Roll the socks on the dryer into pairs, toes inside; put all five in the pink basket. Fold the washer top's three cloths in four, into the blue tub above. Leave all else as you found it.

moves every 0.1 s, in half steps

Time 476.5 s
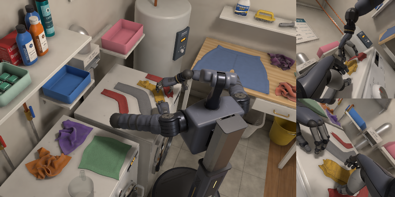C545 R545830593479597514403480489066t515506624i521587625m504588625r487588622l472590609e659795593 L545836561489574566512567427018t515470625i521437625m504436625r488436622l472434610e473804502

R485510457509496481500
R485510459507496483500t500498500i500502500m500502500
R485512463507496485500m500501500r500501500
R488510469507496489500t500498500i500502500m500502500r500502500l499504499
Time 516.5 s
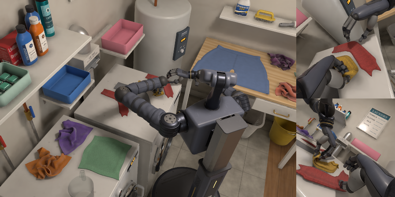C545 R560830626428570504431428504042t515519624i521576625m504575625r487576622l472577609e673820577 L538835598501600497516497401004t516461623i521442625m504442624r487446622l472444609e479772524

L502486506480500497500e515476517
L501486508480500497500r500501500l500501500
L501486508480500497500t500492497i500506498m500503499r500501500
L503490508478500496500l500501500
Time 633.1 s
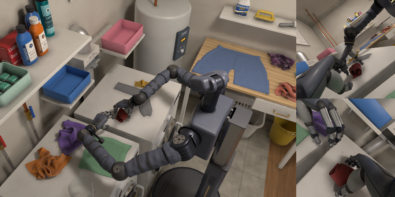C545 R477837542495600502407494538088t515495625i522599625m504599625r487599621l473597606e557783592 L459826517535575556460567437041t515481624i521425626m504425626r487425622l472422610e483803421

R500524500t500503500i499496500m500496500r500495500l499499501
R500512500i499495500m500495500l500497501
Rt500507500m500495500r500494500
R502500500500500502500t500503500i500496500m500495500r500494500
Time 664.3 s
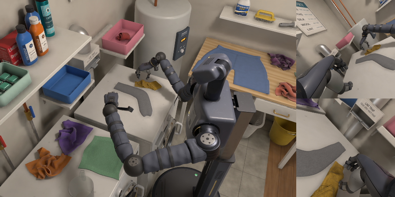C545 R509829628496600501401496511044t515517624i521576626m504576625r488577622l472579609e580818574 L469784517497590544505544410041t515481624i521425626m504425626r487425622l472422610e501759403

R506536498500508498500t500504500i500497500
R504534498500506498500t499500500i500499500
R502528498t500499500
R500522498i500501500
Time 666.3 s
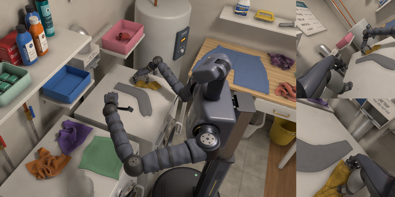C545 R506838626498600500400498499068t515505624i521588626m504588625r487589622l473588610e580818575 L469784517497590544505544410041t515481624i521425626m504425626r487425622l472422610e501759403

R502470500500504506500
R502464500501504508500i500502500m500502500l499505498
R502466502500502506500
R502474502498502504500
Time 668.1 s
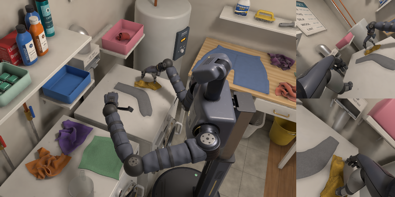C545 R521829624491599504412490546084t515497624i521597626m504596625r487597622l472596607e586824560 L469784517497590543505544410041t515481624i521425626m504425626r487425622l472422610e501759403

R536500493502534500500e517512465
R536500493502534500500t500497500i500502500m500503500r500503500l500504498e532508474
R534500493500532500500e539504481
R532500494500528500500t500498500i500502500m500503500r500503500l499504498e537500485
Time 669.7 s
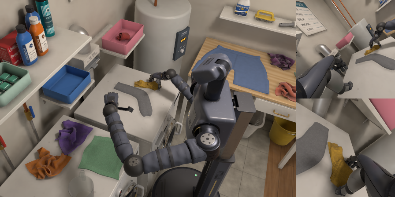C545 R532839622492599509434488574080t515500625i521594625m504595625r487593621l472594607e610823554 L469784517497590544505544410041t515481624i521425626m504425626r487425622l472422610e501759403

R504500496502500502500t500503500i500496500m500495500r500495500l500496502e522492502
R506500496502500504500t500504500i500495500m500495500r500495500l500494502e524492500
R506500494504500504500t500504500i500496500m500495500r500495500e526492498
R506502494504500502500t500507500i500496500m500495500r500495500l500494501e524492498
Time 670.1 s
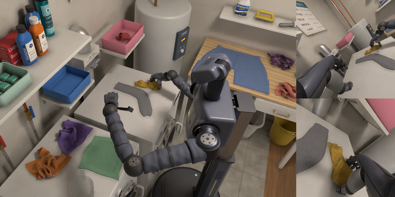C545 R533839621490599512434485574069t515505625i521588625m504588625r488586621l472588609e615821554 L469784517497590544505544410041t515481624i521425626m504425626r487425622l472422610e501759403

R506502494502500502500t500504500i500495500m500495500r500495500l500496500e516496495
R504502496502500502500t500507500m500495500r500495500l500496500e511498491
R502502498502500502500t500504500i500495500m500495500r500495500l500496500e512496495
R502502498502500502500i500495500m500495500e516494501
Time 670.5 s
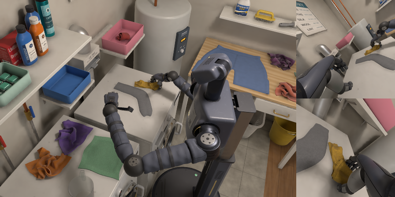C545 R533839620489599513434483574058t515509625i521583625m504582625r488580621l472582610e618820554 L469784517497590544505544410041t515481624i521425626m504425626r487425622l472422610e501759403

Rt500504500i500495500m500496500
Rt500504500
Rt500505500
Rt500502500i500498500m500499500r500495500l500495500
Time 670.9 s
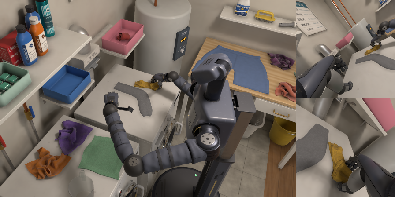C545 R533839620489598513434483574052t515513625i521579625m504579625r488579621l472581610e619820554 L469784517497590544505544410041t515481624i521425626m504425626r487425622l472422610e501759403

Rt500507500i500496500m500497500r500494500l500494500
Rt500507499i500495499
R500502500m500497499r500496500l500497500
Rt500504500i500496500m500496500r500496500l500496500
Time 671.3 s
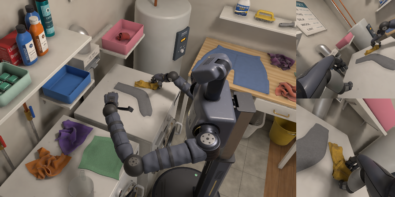C545 R533839620489598513434483574041t515519624i521574625m504576625r488572622l472575610e619820554 L469784517497590543505544410041t515481624i521425626m504425626r487425622l472422610e501759403

Rt500501500r500496500
Rr500497500l500497500
Ri500498500m500498500r500497500l500497500
Rm500498500r500497500l500497500
hold
Rl500498500
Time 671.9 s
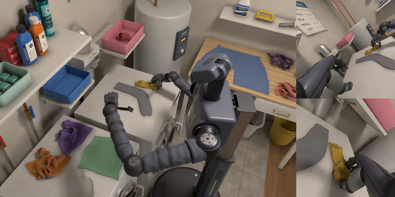C545 R533839620489598513434483574037t515520624i521571625m504572625r488567621l472568610e619820554 L469784517497590544505544410041t515481624i521425626m504425626r487425622l472422610e501759403

Rm500499500r500499500
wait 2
R502500498
R504500496498500498500t500499500i500502500m500502500r500504500l500504500
R506502494496500496500t500493500i500509500m500510500r500512501l501511500
R506502494t500497500i500505500m500506500r500511500
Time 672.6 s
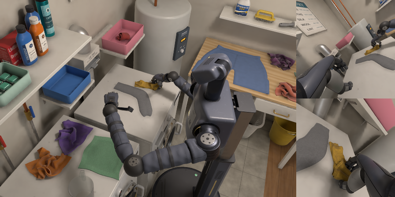C545 R534840619490599512434485574041t515518624i521574625m504574625r488571622l472572610e619820554 L469784517497590544505544410041t515481624i521425626m504425626r487425622l472422610e501759403

R504502494498500498500t500490500i500511500m500511500r500515500l500516499
R504502496498500498500t500495501i500503500m500503500r500506499l500506499
R500500498t500486500i500509500m500509500r500510500l500508500
R498500502502500502500t499492500i500502500m500502500r500502500l500501500
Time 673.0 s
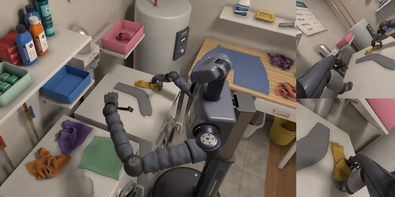C545 R535839618491599511434486574057t515511624i521583625m504583625r488584622l472586609e620819554 L469784517497590544505544410041t515481624i521425626m504425626r487425622l472422610e501759403

R498498504506500506500t500485499i500508500m500508500r500508500l501505499e512496497
R500498502509500507500t500491500i500503500m500503500r500503500l500503499e522492496
R502496498513500511500t499491500i500504500m500504500r500504500l499507498e531488490
R506494496517500517500t499495500i500501500m500501500r500501500l499504499e543484479
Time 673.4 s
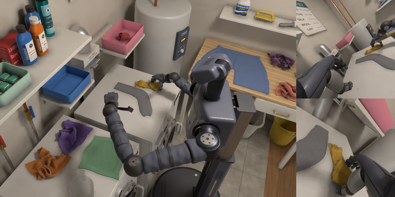C545 R534838619485597517435478573073t515501624i521589625m504589625r488590622l473590609e624818553 L469784517497590544505544410041t515481624i521425626m504425626r487425622l472422610e501759403

R509494491524500520500t500497500e552480466
R511496489526500522500t500500499i500499500m500499500r500499500e551478458
R509498489524500520500t500503500e539482459
R506502494519500517500t500504500e526488466
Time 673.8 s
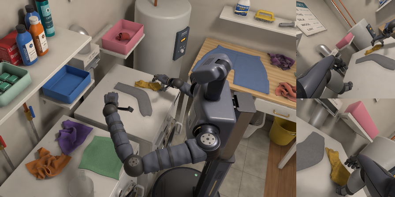C545 R536836617471590533440456567072t515502624i521589625m504589625r488590622l472591609e634814546 L469784517497590544505544410041t515481624i521425626m504425626r487425622l472422610e501759403

R502504498i500498500m500498500
R500506500504500504500t500507501i500496500m500497500
R498504502t500507500i500496500
Rt500499500i500501500m500501500
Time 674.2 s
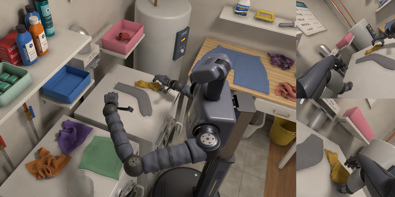C545 R536836617468587537442451565062t515509625i521586625m504586625r488589622l472591609e635813543 L469784517497590544505544410041t515481624i521425626m504425626r487425622l472422610e501759403

hold
hold
R498496502492502495500t500494499m500501500e502494532
R496490504485506487500t500493499i500501500m500501500e503486564
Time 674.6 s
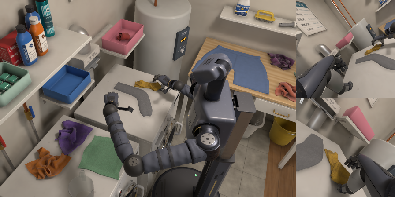C545 R536836617469588535442453567067t515506625i521588625m504588625r488589622l472591609e635813546 L469784517497590544505544410041t515481624i521425626m504425626r487425622l472422610e501759403

R495486508481510483500t500496500e491488573
R495484508477510482500t500500501i500501500m500501500r500501500l500501500e477494572
R494484506474508480500t500501500i500501500
R492486507474506480500r500499500l500499500
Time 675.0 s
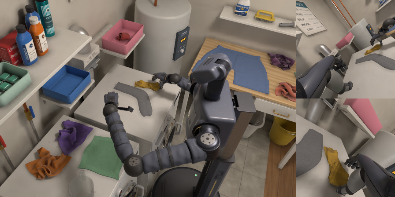C545 R535833618484596521442474577071t515503625i521589625m504589625r488590622l472591609e631811562 L469784517497590544505544410041t515481624i521425626m504425626r487425622l472422610e501759403

R493492511479504484500t500504500i500498500m500498500r500499500l501500500
R491498515481504485500t500503500r500498500l500499500
R489502515483502487500t500505500m500499500
R489504515485500489500t500503500i500498500m500497500r500497500l499498500
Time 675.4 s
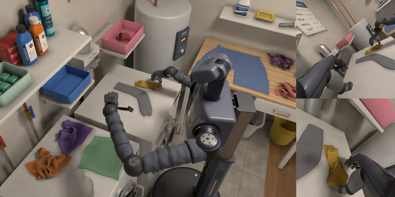C545 R533832620496600506442493581066t515507624i521587625m504588625r488588622l473589609e623809574 L469784517497590544505544410041t515481624i521425626m504425626r487425622l472422610e501759403

R489508515487500491500t500504500i500498500m500498500
R491510513492500495500t500502500i500497500m500497500r500497500l500498500
R495512508494500496500t500504500i500499500m500499500
R496514506496500496500t500506500i500497500m500498500r500498500l500499500
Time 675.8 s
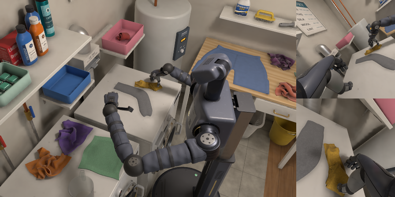C545 R532834623501600498442502581060t515510624i521585625m504585626r488585622l472586609e619808579 L469784517497590543505544410041t515481624i521425626m504425626r487425622l472422610e501759403

R498516502t500502500i500499500m500499500l500499500
R498516500498500498500t500505500i500496500m500497500r500494500l500494500
R500512500t500501500i500499500m500499500r500494500
R500508500498500498500t500505500i500497500m500498500
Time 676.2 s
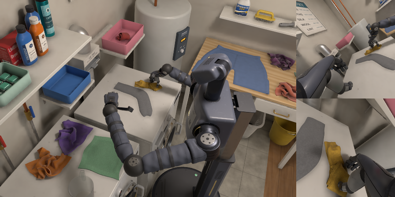C545 R531838623503600497442505581052t515515624i521582625m504583626r488580622l473581609e618808579 L469784517497590544505544410041t515481624i521425626m504425626r487425622l472422610e501759403

R500504500t500499500i500499500r500497500l500498500
R498500502498500498500t500504500i500497500m500498500r500498500l500498500
R498500502496500498500t500502500i500497500m500496500r500497500l500498500
R498500502496500498500t500504500i500495500m500495500r500495500l500496500
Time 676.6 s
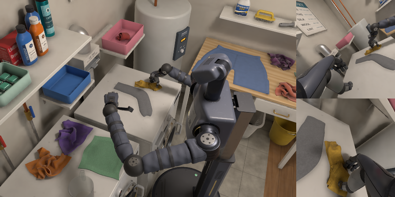C545 R531838623505600494442507581047t515518624i521579626m504581626r488577622l472579609e617808580 L469784517497590544505544410041t515481624i521425626m504425626r487425622l472422610e501759403

R498498504496500496500t500504500i500495500m500494500l500496500
R498498504496500496500i500495500m500494500r500495500l500495500
R498500502496500496500t499504500i500495500m500494500l500496500
R498500502496500498500t499504500i500494500m500494500r500495500l500495500
